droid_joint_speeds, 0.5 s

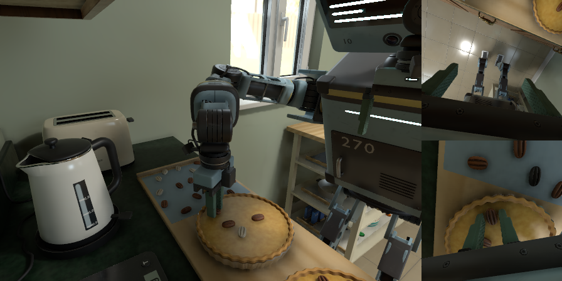R joints 130 28 -109 82 104 -81 117, 576 -175 51, -1 -1 -100, -92 -39 1, 25. L joints 145 28 -80 115 -56 99 -88, 339 83 251, 0 0 -100, 0 -100 0, 110. Torso joints 419. Base. Camera 875 185 413, -58 -73 -37, -78 63 -1

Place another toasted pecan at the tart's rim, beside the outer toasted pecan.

[0.11, 0.17, -0.03, 0.10, 0.05, -0.05, -0.05, 0.77, -0.01, 0.00, -0.01, 0.00, -0.01, -0.01, 0.00, 0.00, 0.003, 0.000, 0.000, 0.000]
